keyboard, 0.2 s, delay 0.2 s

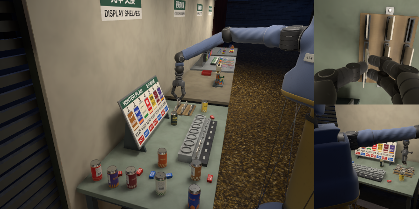R 176 687 1814, -1 100 1, 94 2 -34, 0, tips 0 -9 174, 15 11 176, -15 11 176. Base. Camera 797, -1 38 92, 100 1 0

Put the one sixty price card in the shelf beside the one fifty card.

> d8 r25 s53
